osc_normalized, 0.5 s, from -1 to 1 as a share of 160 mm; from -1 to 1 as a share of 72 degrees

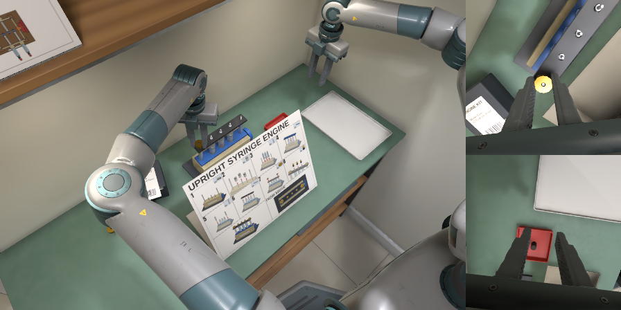R 719 -325 220, 0 1 -100, -98 -18 0, 38. L 703 138 173, 0 0 -100, -58 -81 0, 25. Base. Camera 138 333 977, 49 -27 -83, -49 -87 0

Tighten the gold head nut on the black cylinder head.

[0.000, 0.000, 0.000, 0.000, 0.000, 0.000, 0.40, 0.003, 0.005, -0.001, 0.000, 0.000, 0.009, 0.38, 0.000, 0.000, 0.000]
